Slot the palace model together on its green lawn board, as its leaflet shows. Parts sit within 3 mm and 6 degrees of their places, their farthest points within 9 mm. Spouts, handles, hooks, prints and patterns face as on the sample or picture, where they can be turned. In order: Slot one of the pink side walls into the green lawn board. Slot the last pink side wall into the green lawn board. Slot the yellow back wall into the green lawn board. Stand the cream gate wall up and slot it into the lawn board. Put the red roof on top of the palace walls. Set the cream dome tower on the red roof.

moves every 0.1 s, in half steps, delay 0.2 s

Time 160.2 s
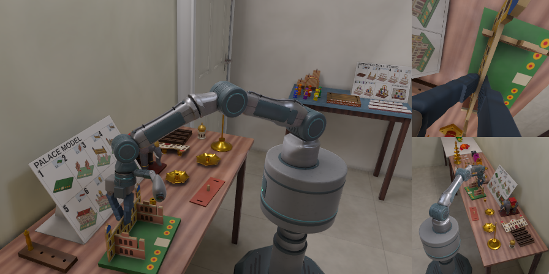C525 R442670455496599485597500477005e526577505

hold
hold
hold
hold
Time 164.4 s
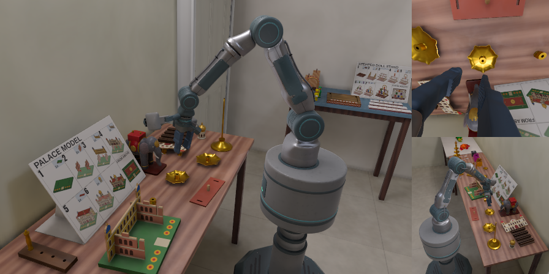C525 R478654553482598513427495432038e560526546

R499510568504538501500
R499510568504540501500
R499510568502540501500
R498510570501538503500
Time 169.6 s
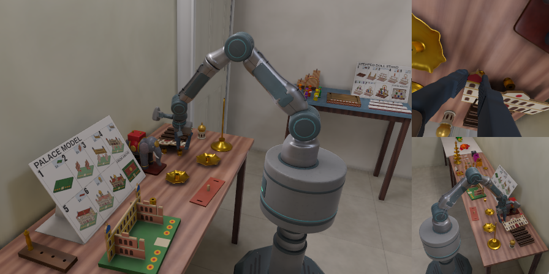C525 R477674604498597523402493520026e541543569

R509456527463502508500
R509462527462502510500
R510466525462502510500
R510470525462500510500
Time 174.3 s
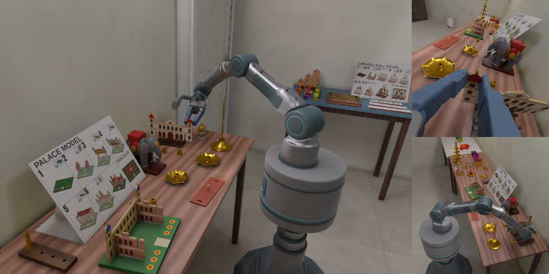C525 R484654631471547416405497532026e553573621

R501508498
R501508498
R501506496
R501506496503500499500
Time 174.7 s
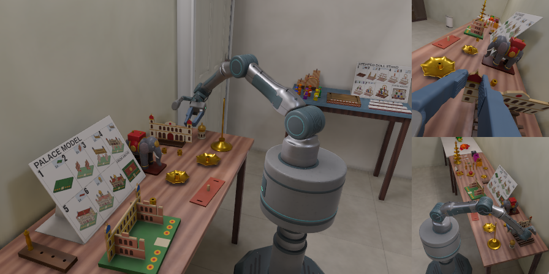C525 R484656631470546417405497532026e553574621

R503508497
R503508499
R503508499
R501508498
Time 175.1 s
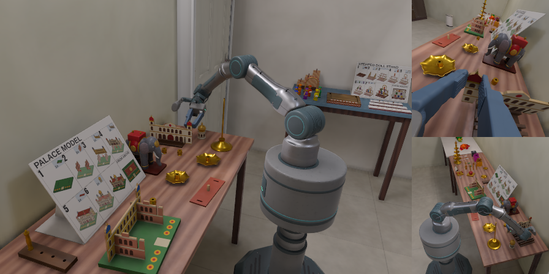C525 R484658631471547417405498532026e552575621

R501508496
R501504496
hold
R503498499
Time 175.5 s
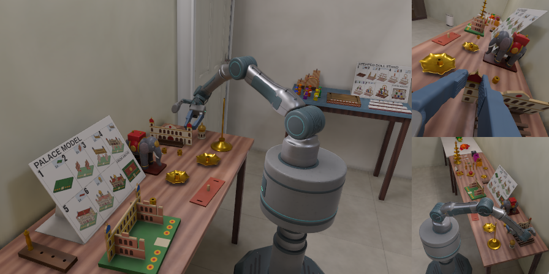C525 R484660631471547417405498532026e552576622

hold
hold
R501498498500500500512
hold
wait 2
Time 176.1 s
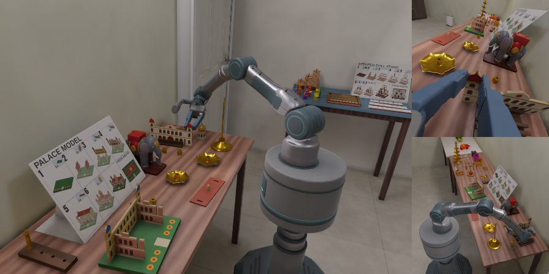C525 R484661631470547417405497532026e552577622

hold
hold
R501496498
hold
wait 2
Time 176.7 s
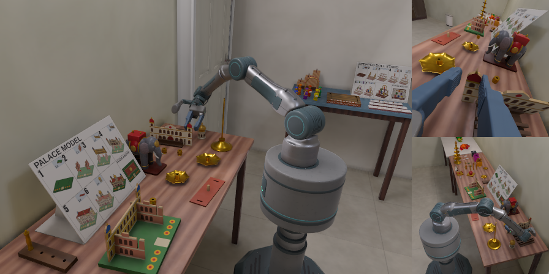C525 R484661631470547417405497532038e552577622

R499468497
R494440500500502500500
R491430501505510498500
R491442501508520496500
R486460503512528496500
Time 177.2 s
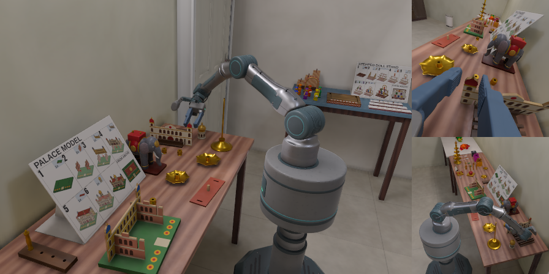C525 R483655631470547417406498533038e552574621

R485480505514532492480
R483490505514534490500
R485494505514536490500
R485496505514536490500
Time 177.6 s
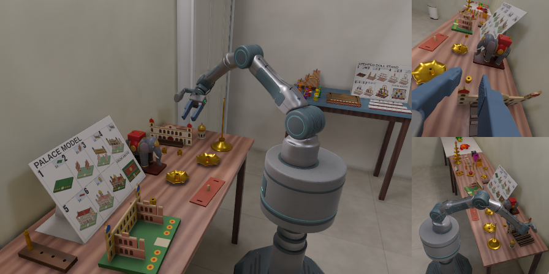C525 R480647632458554428413498549037e557560616

R485498505512534490500
R485498505510534489500
R487500506511534487500
R490500505509534486500
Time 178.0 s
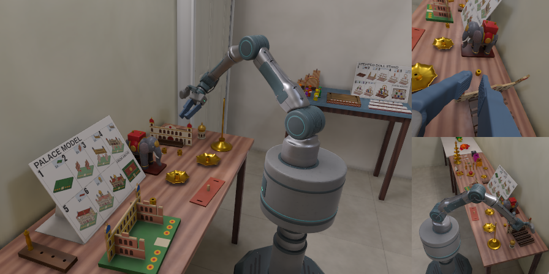C525 R477646634445564446429498570018e561550609

R490500505509534486500
R487500506509534486500
R487500506507534486500
R488502504506534485500
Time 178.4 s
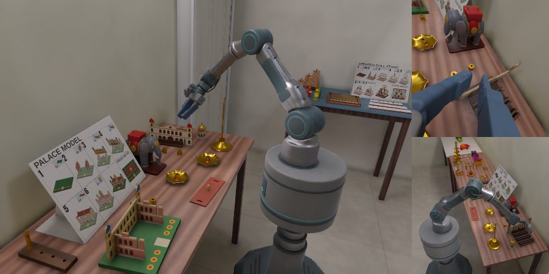C525 R474647635440572465448499586018e562542601

R490502505506534483500
R490504503506534483500
R490502505504534484500
R490504505502534484500
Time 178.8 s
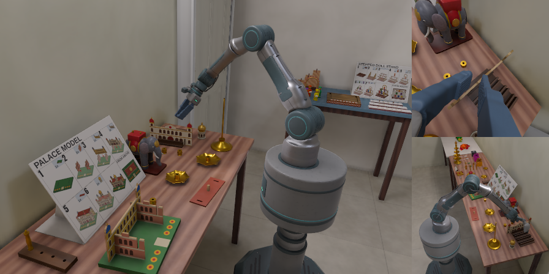C525 R471648637442580483471500596018e562538595

R492504505502534484500
R492506504502534484500
R490506503499534485500
R490510503499534485500
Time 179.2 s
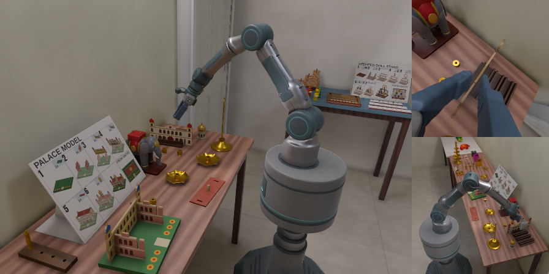C525 R469649638450586498496500600018e560537590

R493514502497532486500
R496516501497522490500
R500514500498514495500
R503508499
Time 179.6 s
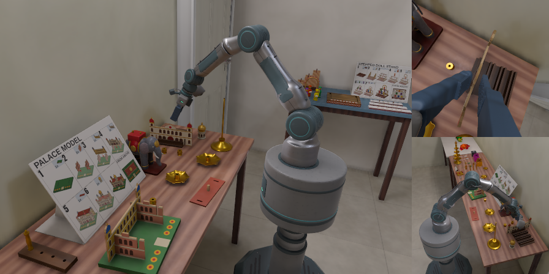C525 R466652639461592509522500597018e554539588

R501502498501502498500
R501498498
hold
hold
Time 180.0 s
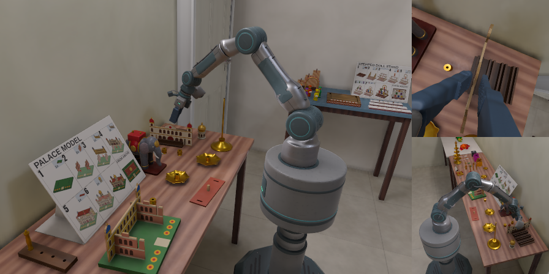C525 R466654640463592510526500596018e553540588

R499516497
R492536499
R483550500502500501500
R479550499
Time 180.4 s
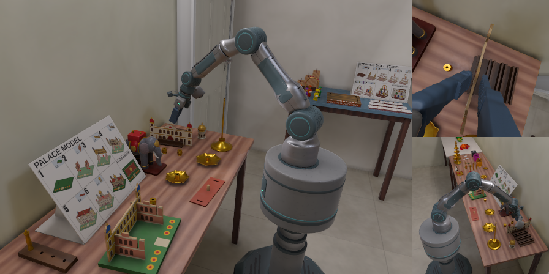C525 R466655640463592510526500596018e553541588

R484538496
R491522497
R497508497
hold
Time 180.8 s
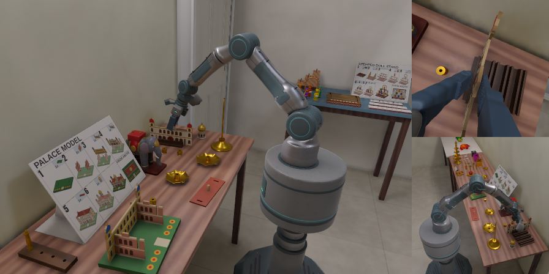C525 R462666640463592511526499597018e547547590

hold
R501496498499500502482
hold
R503498499500500500500
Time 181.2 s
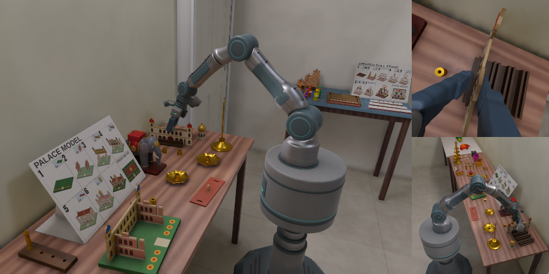C525 R461667640463592511526500596017e546548591

hold
hold
hold
R501468496
R501436496
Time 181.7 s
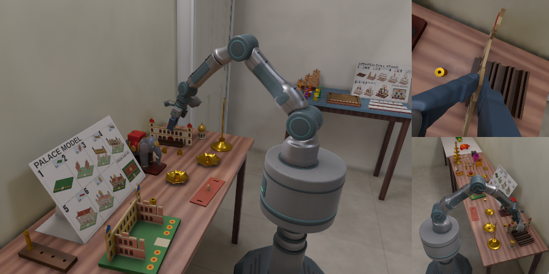C525 R461667640463592510526500596005e546548591

R502404494
R502392490500498500500
R500384483500496500500
R501386475500494500500
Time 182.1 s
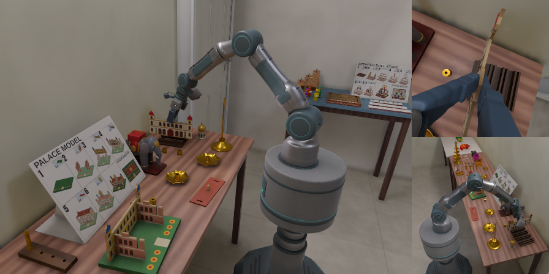C525 R461654639463592511526500596005e550543588

R500390464500492500500
R499394451498488499500
R499402438498486499500
R499412427498482499500
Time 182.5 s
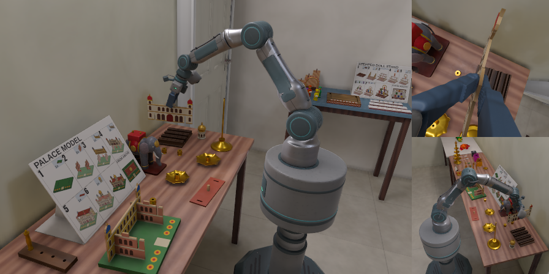C525 R461630633462592509521499598005e558534581

R499422415497478501500
R499434404497476501500
R498448395497476501500
R498460389498474499500
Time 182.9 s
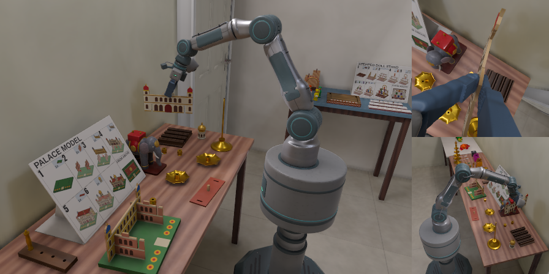C525 R461613617461592503508500600005e565527573

R499472387498472499500
R500480385498472499500
R500490383496472501500
R500494383496472501500
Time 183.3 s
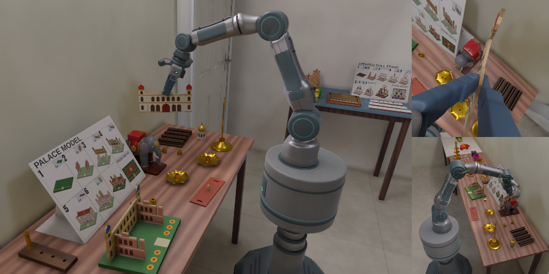C525 R460606594462592495489501599005e570522564

R500502385496472499500
R500506385498472499500
R500512385498472499500
R502514386496472501500
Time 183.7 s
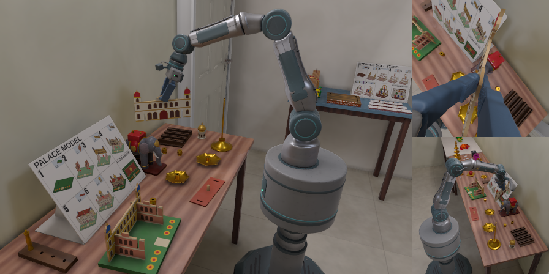C525 R460606570465592486469503595005e572521558

R501518387496472501500
R501520387498472499500
R501522387498472499500
R501522387496472499500
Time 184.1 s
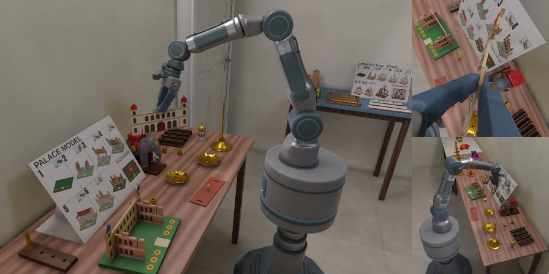C525 R460609546469592478450504587005e570521552

R502524390496474499500
R500524389498474499500
R500522389497472501500
R502522390496472499500
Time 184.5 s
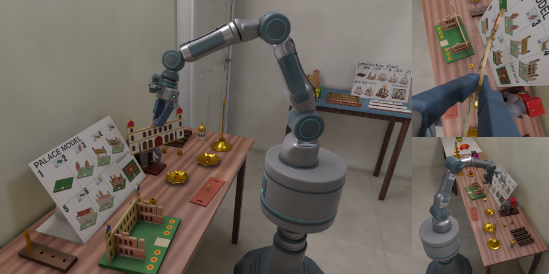C525 R459615522475592471434505575005e566523546

R504522391496474499500
R501522392498474499500
R501522394498474499500
R501522398498474499500
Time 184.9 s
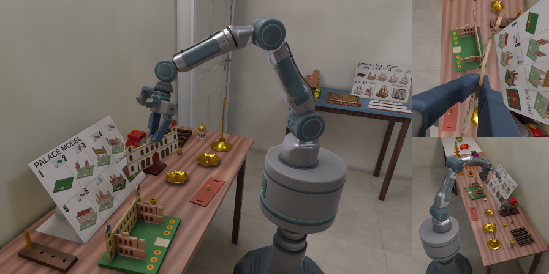C525 R459620498482592466420507560005e559527538

R502524403496476499500
R503526405496476499500
R503528410498478499500
R503528416497478501500
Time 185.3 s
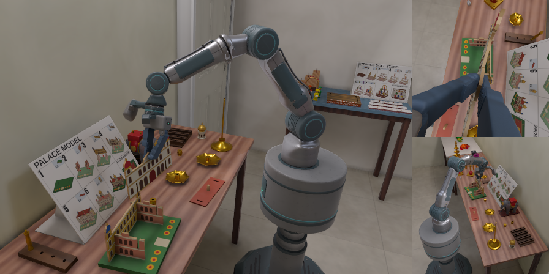C525 R459627474491592463410508542005e550535527

R503530422497480501500
R503536429498482499500
R501540439498486499500
R502542454498488499500
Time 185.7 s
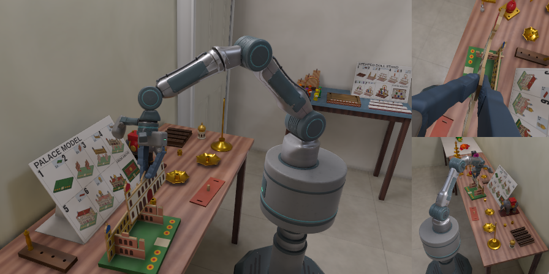C525 R459633458496592461405509530005e545541520

R503532475
R503522491
R503508499
hold
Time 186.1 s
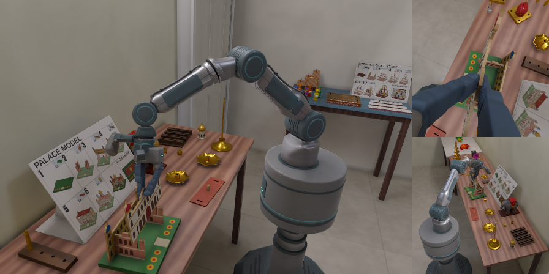C525 R459642450500592461403510523005e540549514

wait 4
R503496503
R502496505
R502496505
hold
R503496503
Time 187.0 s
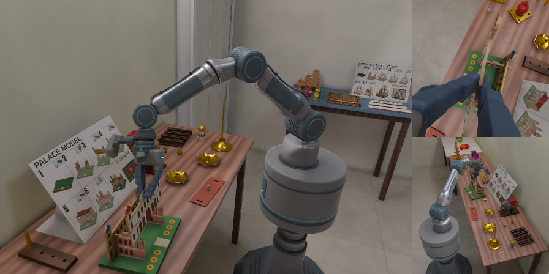C525 R459643450500592461403509523005e540549514

hold
hold
R505500504
R504502506499500502500
R504504508
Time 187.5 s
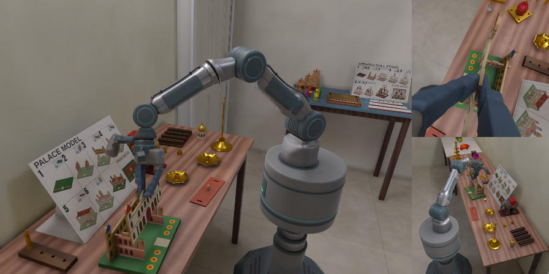C525 R459643450500592461403509523005e540549514

R504502508499500502500
R504502506
hold
hold
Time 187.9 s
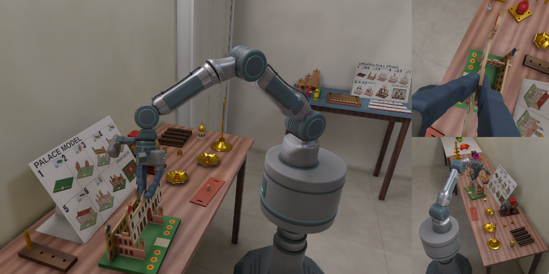C525 R460644451499592460403509523005e540548514

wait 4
R506500500502500511500
R511506500503500520500
R511510500503500516500
R506516502
